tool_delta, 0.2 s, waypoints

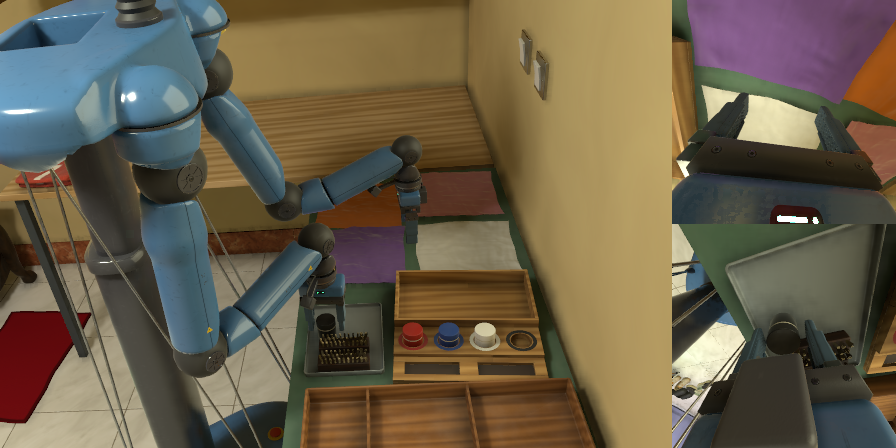R -108 977 1109, 0 100 0, 99 0 -10, 58. L 106 949 1424, 0 100 0, -4 0 100, 94. Base. Camera 1798, -5 54 84, 100 9 0

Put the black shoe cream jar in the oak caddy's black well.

R500500500500500500497 L500500500
